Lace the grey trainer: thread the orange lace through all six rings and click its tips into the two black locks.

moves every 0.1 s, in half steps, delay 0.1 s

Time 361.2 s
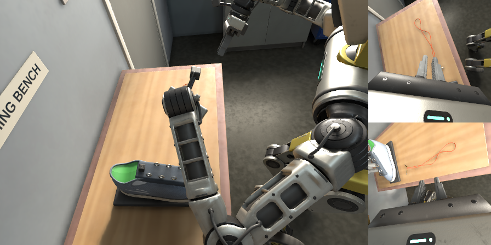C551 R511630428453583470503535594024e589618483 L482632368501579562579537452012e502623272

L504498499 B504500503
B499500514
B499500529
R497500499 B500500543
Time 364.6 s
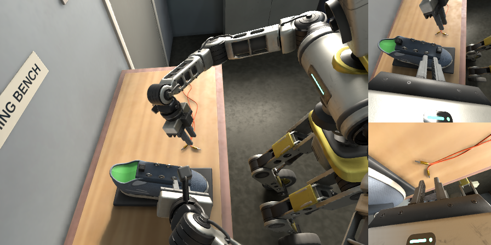C551 R483670362534593486536501593024e509627426 L475643311480566572594534496012e548632243

L478516497508502497500
R500500500 L485510499506502500500
L491506499
L497504499502500499500
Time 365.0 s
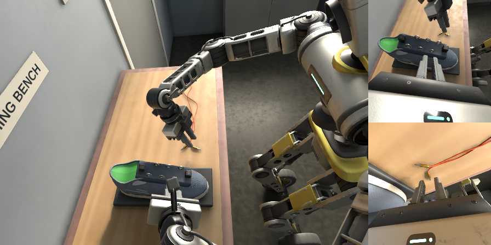C551 R482672362535593486538500592024e509628425 L470646310482561577594533496012e545635246

hold
L500500500
hold
hold
R502506499500502500500
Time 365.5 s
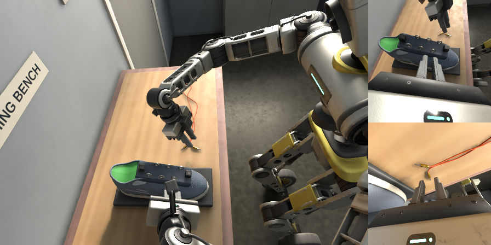C551 R482672362535593486538500592024e509628426 L470647310482561578595532496012e545635246

R502512499500504500500
R504522499500506500500
R504528499500508500500
R504528499500508500500
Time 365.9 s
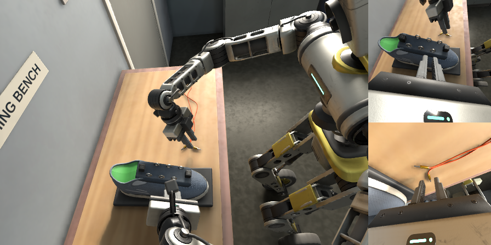C551 R483674362534593485541500591024e509629426 L470647310482561578595532496012e545635246

R502524499500506500500
R502518499
R500510500
R500504500
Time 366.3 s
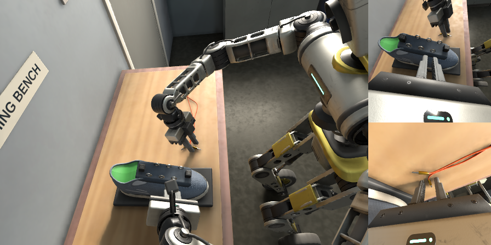C551 R484680361534593483545500589024e510632427 L470647310482561577595532496012e545635246

hold
hold
R500504500500500500476
hold
hold
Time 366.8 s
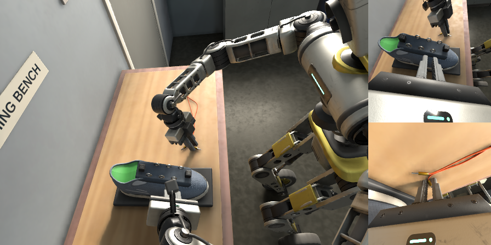C551 R484680361534593483545500589013e510632427 L470647310482561577595532496012e545635246

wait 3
R499490498499498503500
R499476496498494507500
R497460492494482519500
R497450486488468532500
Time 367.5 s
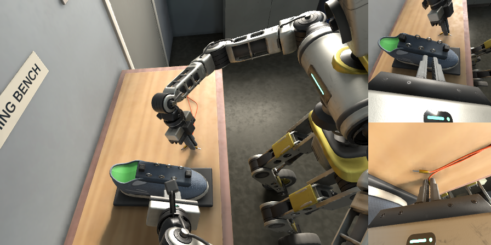C551 R483678361532593483543502590006e510631427 L470647310482561577595532496012e545635246

R495448479483456544500
R493448475480450551500
R495448472478446554500
R494448470478446554500
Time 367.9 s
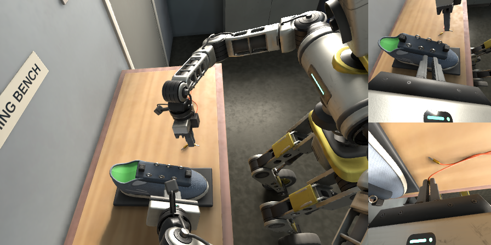C551 R483668358512597480516518597006e510626432 L470647310482561578595532496012e545635246

R494448470478446554500
R495450468478446554500
R498456463478446554500
R500464458478446554500
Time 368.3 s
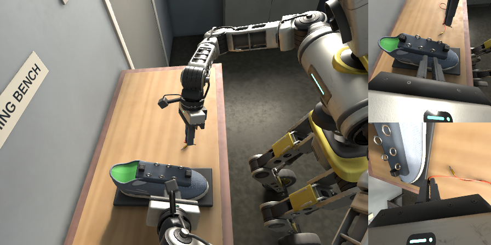C551 R481655350481590460460530587006e512624439 L470647310482561578595532496012e545635246

R501474453478448554500
R502480451478448554500
R504484450478446554500
R505484447478446554500
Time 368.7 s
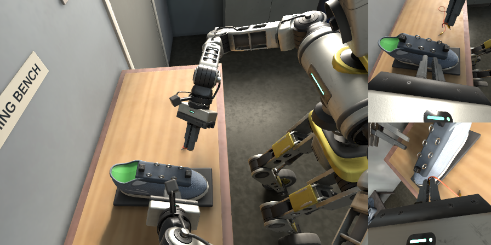C551 R481649340468571437420516558006e514628443 L470647310482561578595532496012e545635246

R507484447478446554500
R508486451480448553500
R507492459482456546500
R505498466485464537500
